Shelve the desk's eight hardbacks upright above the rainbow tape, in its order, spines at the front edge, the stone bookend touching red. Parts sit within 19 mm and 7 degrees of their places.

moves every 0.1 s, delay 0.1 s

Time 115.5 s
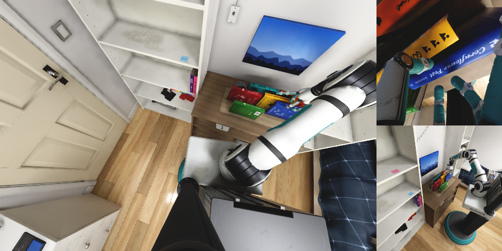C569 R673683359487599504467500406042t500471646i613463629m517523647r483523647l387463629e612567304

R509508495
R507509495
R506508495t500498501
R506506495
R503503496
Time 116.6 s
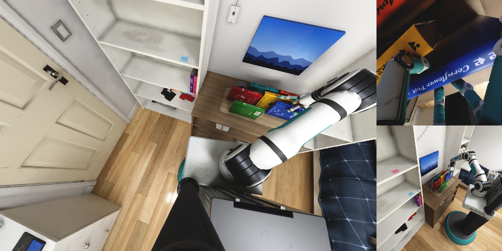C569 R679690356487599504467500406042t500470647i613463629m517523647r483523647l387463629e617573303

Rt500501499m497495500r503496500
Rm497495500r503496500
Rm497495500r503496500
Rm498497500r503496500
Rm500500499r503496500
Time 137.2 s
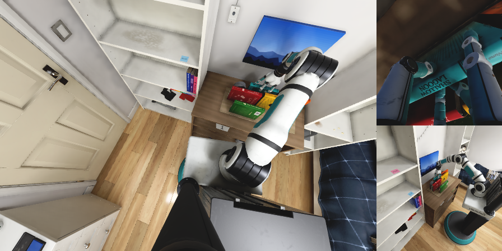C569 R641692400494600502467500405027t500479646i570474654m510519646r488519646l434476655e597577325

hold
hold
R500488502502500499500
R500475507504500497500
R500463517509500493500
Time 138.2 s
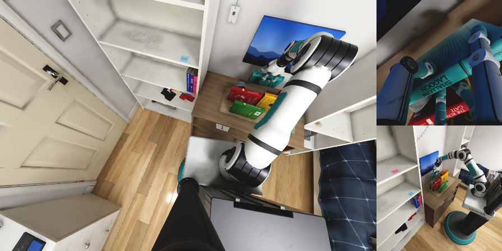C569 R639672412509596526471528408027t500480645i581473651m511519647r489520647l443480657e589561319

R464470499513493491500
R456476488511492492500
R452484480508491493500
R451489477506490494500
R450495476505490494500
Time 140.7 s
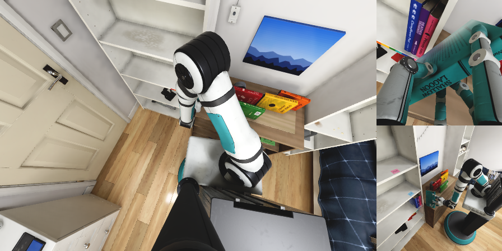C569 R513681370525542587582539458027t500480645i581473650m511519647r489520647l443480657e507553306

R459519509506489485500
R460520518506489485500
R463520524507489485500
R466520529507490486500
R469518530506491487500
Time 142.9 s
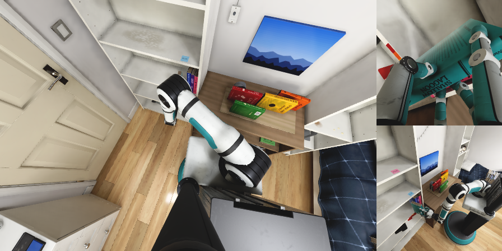C569 R484702397519515597598503480027t500480645i581473650m511520647r489520647l444480657e490592317

R514510535505510499500
R512507529504508500500
R511505524503505500500
R509503521503504499500
R509503520503503499500
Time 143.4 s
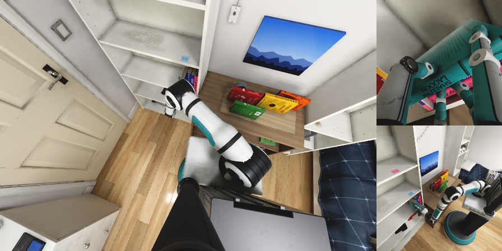C569 R490707414534509594594503466027t500480645i581473650m511520647r489520647l444480657e495606324

R508502516503502500500
R507502512502501500500
R503503506
R502504501
hold
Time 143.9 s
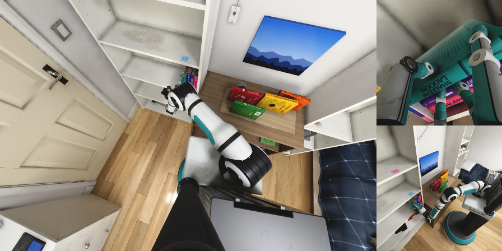C569 R493710420537507593593504463027t500480645i582473650m511519647r489520647l444480657e498613327

R501499499501501500500
hold
hold
R501499498500500500500t500520488i501502500m490481489r509482490l504505500
Rt500507496i500501500m496493497r503493497l502502500
R500499498t500499500i500501500m499500500r499500500l499500500
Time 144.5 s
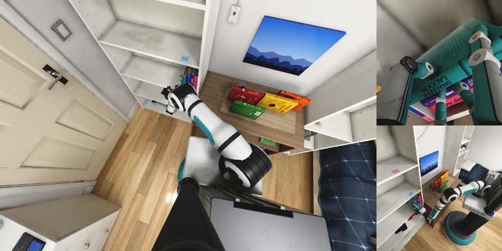C569 R493710420537506593593504462027t500480645i582473650m511520647r490521647l444480657e498615327

Ri501500500m500500499r499500500l500501500
R501499499499499500500t500499500i501500500l500501500
R501499498m501500499r499500499
R499499492499499500500t500496500i507498497m503502499r497501499l484496497
R495499485498499500500t500490501i522494487m506504499r493504499l464491488
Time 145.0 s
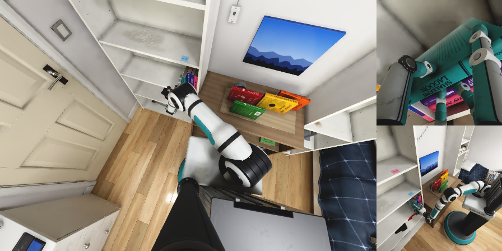C569 R493711420537507593593503463032t500478645i582473650m512522647r489523647l444479657e498614327

R491499478496497500500t500489501i526492484m508506499r491505499l451486477
R487500476495495501500t500493501i517495489m505504500r494504500l467490483
R482505486495495501500i512496490r498502501l478493485
R480508501495495500500i508497493l492498494
R487507512496497500500i504499496r500499500l492498494
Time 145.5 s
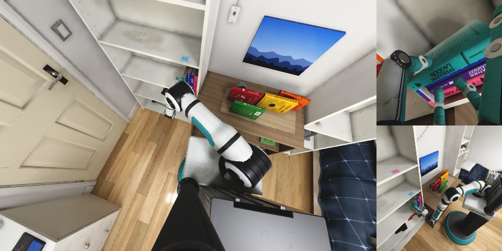C569 R487712412531513594595501469051t500467646i607465634m520527646r480527646l396466637e494609324

R497504516498498500500i504499496l494498495
R503501517499499500500i504499496
R505499517i502499498
R506498516m500500501
R507498513i502499498m500500501l499500499
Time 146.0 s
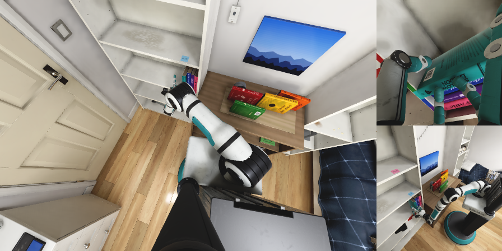C569 R484715420528517595596500472050t500467646i609465633m520527646r480526646l388463630e496612326

R504498508i504499496
hold
R501499500m501502501
hold
Rm500502501
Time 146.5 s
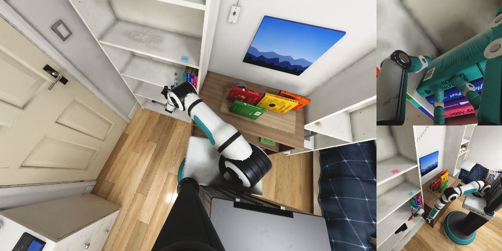C569 R486714424528517595596500472049t500467646i609465633m519526646r480526646l387463629e498613327

Rm500502501
R501498496
R499496486498499500500
R500492478496497499500m500500499
R506486476493495497500
R514481478490494495500
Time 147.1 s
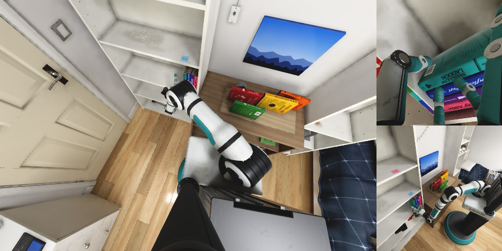C569 R485713419526520595597498474050t500467646i609465633m519527647r480526646l387463629e497608326

R520476480488493494500
R524474480486492494500
R527472480485491494500
R528472480485491494500
R530473481485491494500
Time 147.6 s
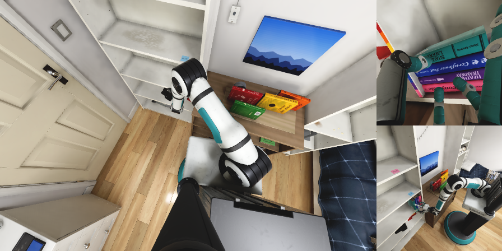C569 R495702408515539591598484491050t500467646i609465633m519527646r480526646l387463629e504580325

R532475481485491493500
R534478482485490493500
R536481482486490493500
R538484483486490493500
R539486483485490493500
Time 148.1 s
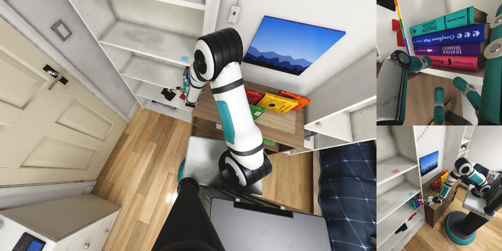C569 R512691398506561579595472514050t500467646i609465633m519527646r480526646l387463629e523555319

R540489484485490493500
R541491485486490493500
R542493485486490493500
R543493485486489494500
R544493484486489494500
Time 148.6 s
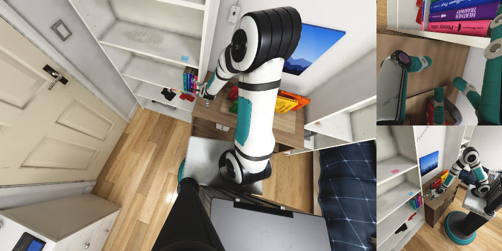C569 R533686389502579561585467540050t500467646i609465633m519527646r480526646l387463629e541542311

R545493484486489493500
R545493484486489494500
R545493484487489494500
R547494483487488495500
R549494482486488495500
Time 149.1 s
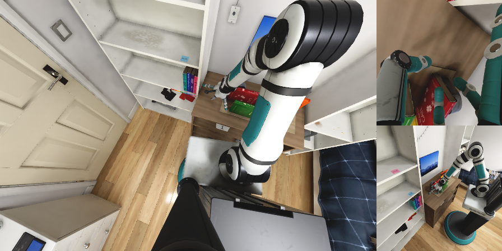C569 R555683380501592539570472565050t500467646i609465633m519527646r480526646l387463629e554537304

R549493482486488495500
R548493482486488495500
R548493483486487496500
R548493484487487496500
R547493484487488495500
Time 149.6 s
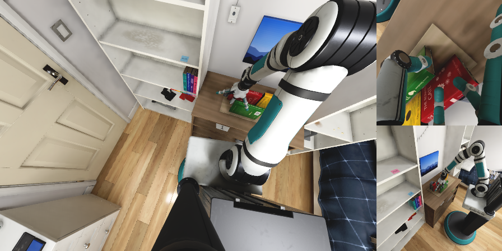C569 R581679370502599515551486585050t500467646i609465633m519527646r480526646l387463629e564536302

R542494486488489496500
R530495490492492497500
R518497494495496498500
R508499497497498498500
hold
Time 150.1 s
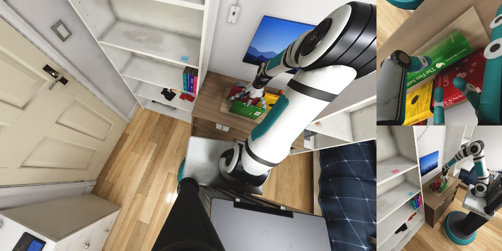C569 R599677364506600498535500594050t500467646i609465633m519527646r480526646l387463629e570538302

hold
hold
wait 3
R499500499
hold
hold
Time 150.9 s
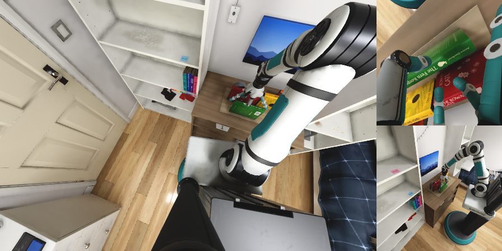C569 R600677364507600497535500594050t500467646i609465633m519527646r480526646l387463629e570538303

R502512500i504498496r501500500
R505524500t500504500m498497500r503497500
R511527497m498496500
R515523494501501500500t500505500i503499497m498496500r503496500
R516517493t500505500m498496500r503496500
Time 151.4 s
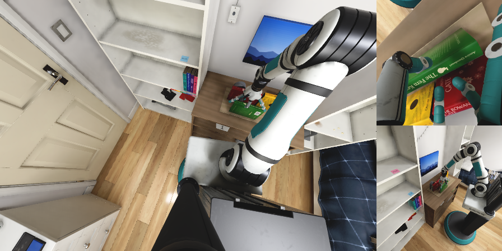C569 R602685363507600497535501594045t500470646i610464632m518525646r482525647l387463629e573542308

R513512494t500504500m497496500r503496500
R509507496t500505500m497496500r503496500
R504503498t500505500m497496500r503496500
Rt500505500m497496500r503496500
Rt500499500m497496500r500499500
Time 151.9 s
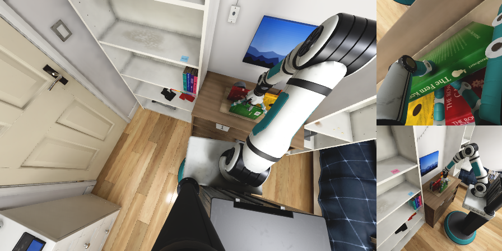C569 R607692362506600498535500594031t500477647i610464632m514520647r486519647l387463629e578545310

Rt500505498m497496498r503495498l501500501
Rt500517491i500501500m492489492r509487492l504501504
Rt500527483i497501503m487482486r514481486l506502505
Rt500528481i495502505m487480485r515479484l506502505
Ri494502504r513478485l506502505
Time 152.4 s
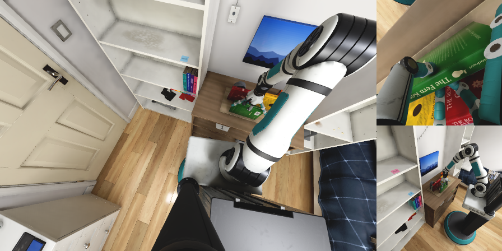C569 R607692361507600497535500594025t500480646i608465634m511518645r489518646l392465633e578546310

Ri494502504m489479486l506502505
Rr511478485l506502505
Rl506502504
R501498499i502499498
hold
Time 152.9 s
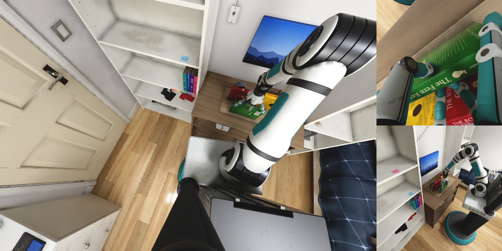C569 R607692361507600498535500594024t500480646i597469642m511517645r490518646l400468640e578546310

Rm490479486r510477485l504501502
R500497499l505502503
hold
R500498499l504501502
Ri506498496l504501501
Ri502499498l510503504
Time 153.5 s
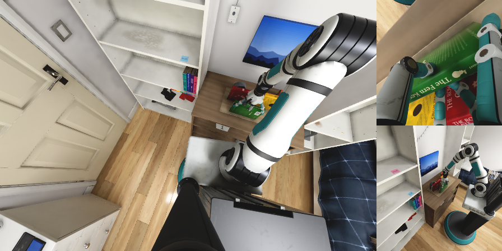C569 R608692361507600498535500594024t500480646i595469643m511517645r490517646l407470644e578545310

Ri484505508l517505507
Ri484505508l517505506
Ri484505507l517506505
Ri483506506l517506504
Ri483507505m491478486l517506503
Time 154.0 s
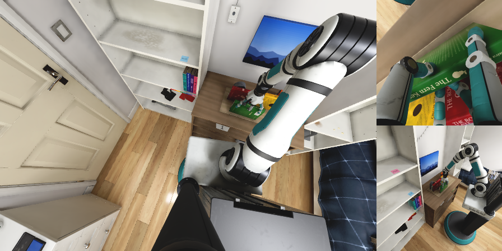C569 R608692361507600498535500594024t500480646i575474653m510518645r489517646l428476651e578546310

Ri484509504l517507502
Ri484511503l516509501
Ri485513502l515512500
hold
hold
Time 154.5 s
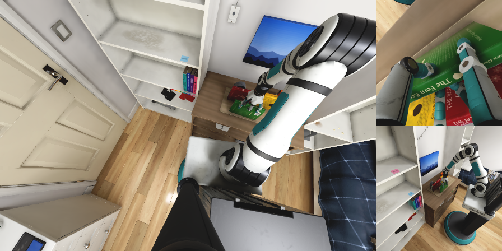C569 R608692361507600498535500594025t500481645i557479657m510519646r489519646l444479653e578545310

R496487499i483508501l512508500
R490477500502501501500i483510500l512509500
R475474502506505501500i486511500
R459477503509508502500i497510500l506509500
R449483504511509503500i505509500l503509500
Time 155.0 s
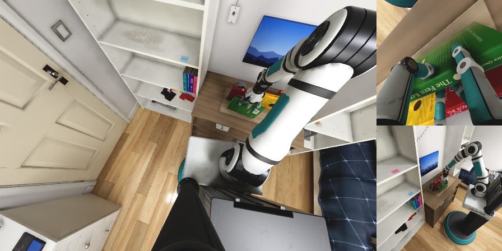C569 R600684362506600503540495592025t500482645i547480658m510519646r489519646l448479654e573541305

R447489504512509503500i507508500l501509500
R447493504512509503500
R446493504512509504500
R446494504513509504500
R446494504513509505500
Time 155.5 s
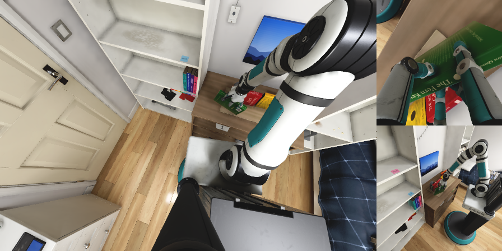C569 R572679365503597523555479581025t500482645i552480658m510519646r489519646l448479654e561533297

R446495504513509506500
R446496504513509507500
R446495505514509507500
R445494507515509508500
R447493508515508509500
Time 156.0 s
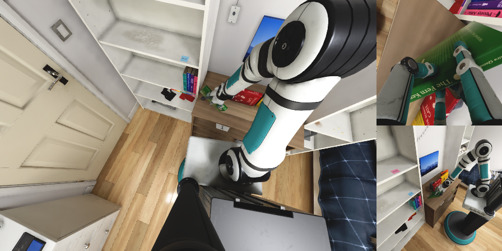C569 R544678369499589546570468564025t500482645i552480658m510519646r489519646l448479654e550531294

R450494508515508510500
R454496510516508510500
R457499511515508509500
R459501512515509509500
R460502511515509510500
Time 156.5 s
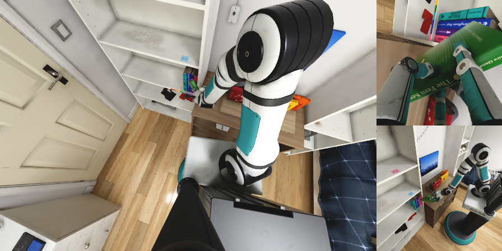C569 R518677375495573568584466543025t500482645i552480658m510519646r489519646l448479654e537535298

R462506510515508510500
R463509511515508510500
R464513510515509510500
R465515509514509510500
R466518508514509510500
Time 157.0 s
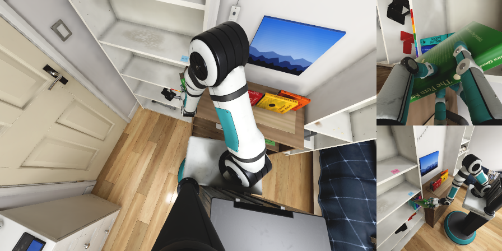C569 R498682382497553585595474519025t500482645i552480658m510519646r489519646l448479654e517548308

R467520508515509510500
R467521507515508510500
R467520507514508510500
R469519506514508509500
R472517505513507508500
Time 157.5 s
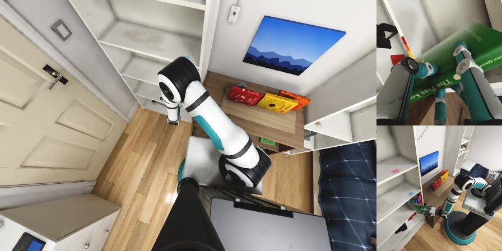C569 R480693387504530595600490499025t500482645i552480658m510519646r489519646l448479654e496572312

R480513503510505507500
R488507501506503505500
R495502500503501502500
hold
R501498499501500500500
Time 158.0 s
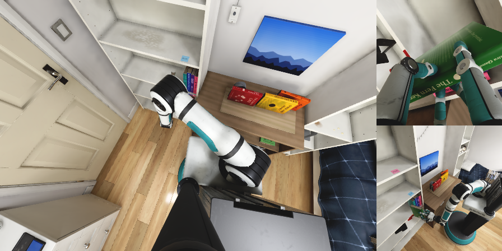C569 R472698389509519598600499491025t500482645i552480658m510519646r489519646l448479654e487587311

hold
R501498501502500500500
R504501509503503499500
R508505520503506499500
R511508530504509499500
R513509535505510498500
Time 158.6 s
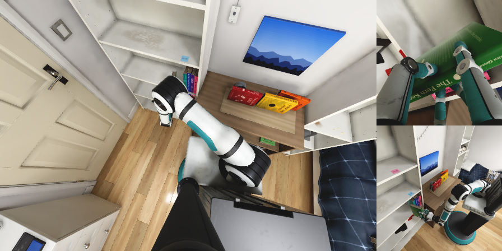C569 R474699393514517598599499487025t500482645i552480658m510519646r489519646l448479654e487591314

R514509537505511498500
R514509536504510499500
R512507530503508499500
R510505524503505499500
R509503521503504499500
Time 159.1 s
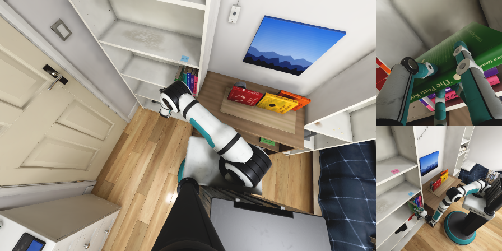C569 R481705412532510594595497468025t500482645i552480658m510519646r489519646l447479654e492606321

R509503520503503499500
R508502517503502499500
R506502513
R503503506501501500500
R502503501
